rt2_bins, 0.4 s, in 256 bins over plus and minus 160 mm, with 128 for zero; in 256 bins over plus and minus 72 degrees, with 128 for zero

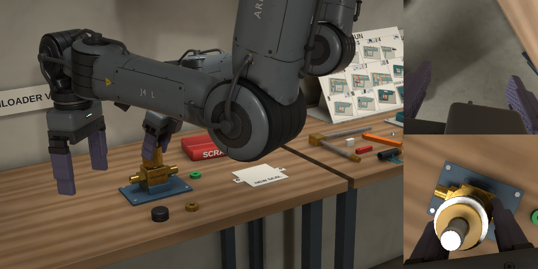R 499 -305 962, 37 -7 -93, -20 -98 0, 49. L 439 90 1071, 0 0 -100, 0 -100 0, 94. Base. Camera -50 794 1421, 34 -88 -33, -94 -34 -5

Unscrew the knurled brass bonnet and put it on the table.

0 129 124 128 128 128 199 151 128 128 128 128 128 128 0 128 128 128
